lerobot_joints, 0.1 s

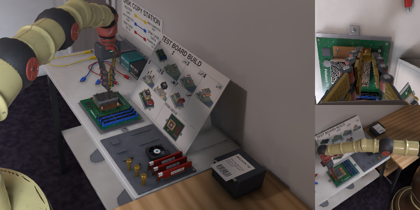R joints -43 80 1 29 0 70 -48, 659 586 77, 0 0 -100, 100 1 0, 16. Torso joints 265. Camera 42 -562 830, 51 67 -55, 81 -58 4
{"j1.pos": -42.9, "j2.pos": 79.8, "j3.pos": 1.3, "j4.pos": 28.7, "j5.pos": 0.1, "j6.pos": 69.7, "j7.pos": -48.0, "grip.pos": 12, "t1.pos": 264.9}

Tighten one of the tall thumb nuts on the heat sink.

{"j1.pos": -43.0, "j2.pos": 79.6, "j3.pos": 1.4, "j4.pos": 29.0, "j5.pos": -0.4, "j6.pos": 69.8, "j7.pos": -17.5, "grip.pos": 0, "t1.pos": 265.0}
